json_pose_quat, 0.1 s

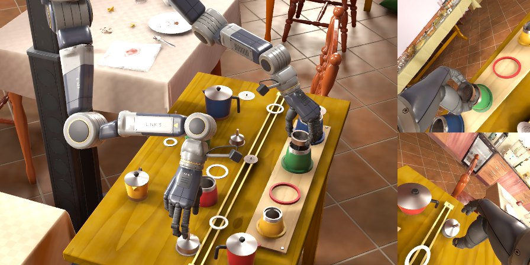R 488 -421 86, 0 1 -100, -3 -100 -1, 71, tips 15 4 125, 24 90 126, 7 90 125, -10 40 66, -22 39 59. L 669 -8 107, 0 0 -100, -96 29 0, 43, tips 16 -15 124, 24 -73 126, 7 -73 125, -10 -43 56, -22 -42 51. Base. Camera 908 -1452 1159, -29 76 -59, 93 36 0
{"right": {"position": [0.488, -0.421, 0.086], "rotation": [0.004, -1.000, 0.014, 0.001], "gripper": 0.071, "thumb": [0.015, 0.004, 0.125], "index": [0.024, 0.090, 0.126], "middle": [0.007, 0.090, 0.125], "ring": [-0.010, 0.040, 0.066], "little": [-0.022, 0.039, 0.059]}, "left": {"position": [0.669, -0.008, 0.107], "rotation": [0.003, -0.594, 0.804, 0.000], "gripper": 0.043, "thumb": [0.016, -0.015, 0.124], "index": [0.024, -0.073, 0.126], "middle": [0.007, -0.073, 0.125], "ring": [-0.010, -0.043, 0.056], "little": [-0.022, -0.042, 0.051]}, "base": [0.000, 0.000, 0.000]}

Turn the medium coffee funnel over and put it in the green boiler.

{"right": {"position": [0.489, -0.423, 0.080], "rotation": [0.004, -1.000, 0.013, 0.000], "middle": [0.007, 0.090, 0.126], "little": [-0.021, 0.040, 0.060]}, "left": {"position": [0.669, -0.008, 0.108], "gripper": 0.029, "thumb": [0.016, -0.028, 0.123], "index": [0.023, -0.066, 0.124], "middle": [0.006, -0.066, 0.123], "little": [-0.021, -0.041, 0.052]}}
